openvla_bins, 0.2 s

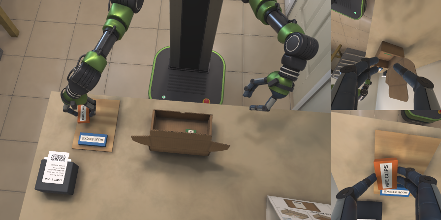R -323 11 1221, 4 50 86, 99 -12 3, 40, tips 0 -27 145, 12 31 146, -12 29 147. L 294 -34 1073, -59 42 69, 22 90 -37, 32, tips 0 25 145, 12 -24 147, -12 -23 146. Base. Camera 1193, -2 -37 -93

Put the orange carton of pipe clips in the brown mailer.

136 116 97 126 128 130 51 128 128 128 128 128 128 128 128 128 128 128 128 128 128 128 65 128 128 128 128 128 128 128 128 128 128 128 128
